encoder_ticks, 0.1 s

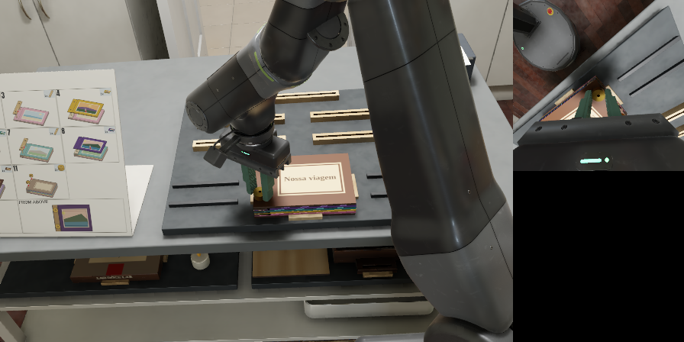R joints -44 36 98 -1 47 80, 424 256 950, 1 -1 -100, 58 81 0, 24. Torso joints 497. Base. Camera -198 222 1586, 72 4 -69, -2 -100 -8
1551,2453,3159,2041,2579,2956,24,497,0,0,2048

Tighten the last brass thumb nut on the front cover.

1552,2452,3160,2045,2576,3294,0,497,0,0,2048
